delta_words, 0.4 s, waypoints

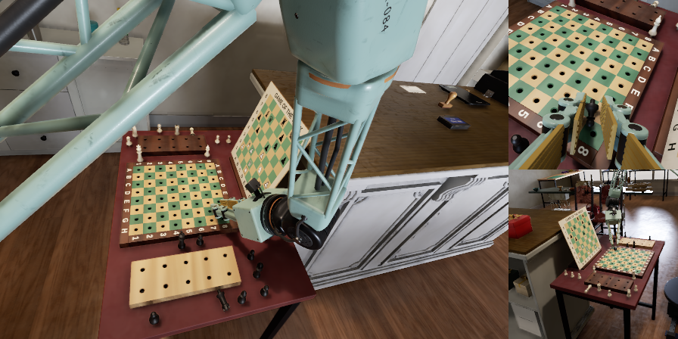R 15 588 489, -48 67 56, 76 0 65, 22. Base. Camera 662, 12 65 75, 98 -19 0

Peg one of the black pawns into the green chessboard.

R left 1 down 23 close 1 B500500500
